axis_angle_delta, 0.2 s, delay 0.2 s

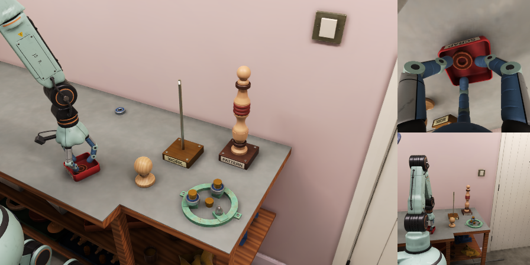R 264 -94 767, 0 0 -100, 93 35 0, 43, tips 0 -29 145, 25 15 145, -25 15 146. Base. Camera -357 -837 1496, 73 37 -57, 44 -90 -2

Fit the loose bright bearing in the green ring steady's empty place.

position: 6.6 2.1 3.0; rotation: -0.13 -0.82 0.55 5.7; gripper: 4.5; thumb: 0.0 -0.2 0.2; index: 0.1 0.1 0.1; middle: -0.1 0.0 0.1
base: 0.0 0.0 0.0
